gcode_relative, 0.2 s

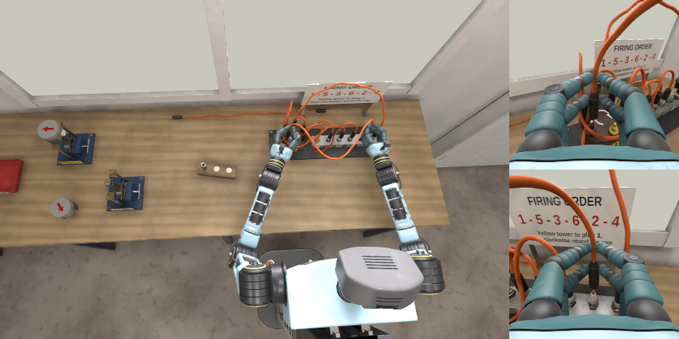R 647 -288 159, 99 10 -4, 10 -100 1, 3, tips 18 -10 132, 19 9 132, -19 12 131, -19 -14 131. L 627 64 206, 91 -42 -2, -42 -91 0, 3, tips 18 11 133, 19 -9 132, -19 -13 130, -19 13 131. Base. Camera 114 255 1306, 31 -4 -95, -6 -100 2

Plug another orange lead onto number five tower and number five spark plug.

T1 G91 G1 X0.0 Y0.0 Z0.0 A0.0 B0.0 C0.0 S0.0
T2 G91 G1 X0.0 Y0.0 Z0.0 A0.0 B0.0 C0.0 S0.0
